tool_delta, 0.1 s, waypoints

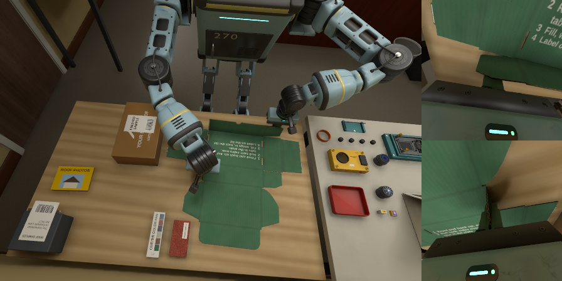R 13 780 301, 3 97 26, -99 1 11, 2. L 314 783 484, 0 100 0, -100 0 9, 0. Base. Camera 805, 5 88 47, 100 -5 0

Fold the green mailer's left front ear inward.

R500500500500500500499 L545498500500500501501 B500500500
